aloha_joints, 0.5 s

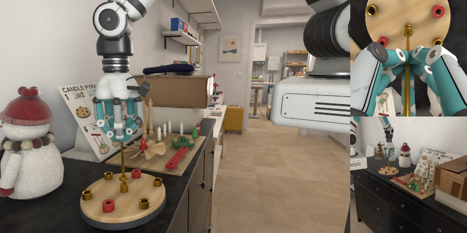R joints -34 29 109 1 42 9, 479 283 1132, -1 0 -100, 91 41 -1, 1, tips 0 -11 143, 8 -3 144, 5 6 143, -5 5 143, -9 -4 144. Torso joints 899. Base. Camera 113 638 1291, 50 -84 -22, -86 -52 0
[-0.587, 0.512, 1.905, 0.013, 0.728, 0.159, 0.01, 0.000, -0.011, 0.143, 0.008, -0.003, 0.144, 0.005, 0.006, 0.143, -0.005, 0.005, 0.143, -0.009, -0.004, 0.144, 0.899, 0.000, 0.000, 0.000]

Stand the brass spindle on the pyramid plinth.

[-0.587, 0.537, 1.904, 0.013, 0.704, 0.159, 0.00, 0.000, -0.006, 0.141, -0.004, 0.000, 0.136, -0.002, -0.003, 0.135, 0.003, -0.003, 0.136, 0.003, 0.001, 0.136, 0.899, 0.000, 0.000, 0.000]
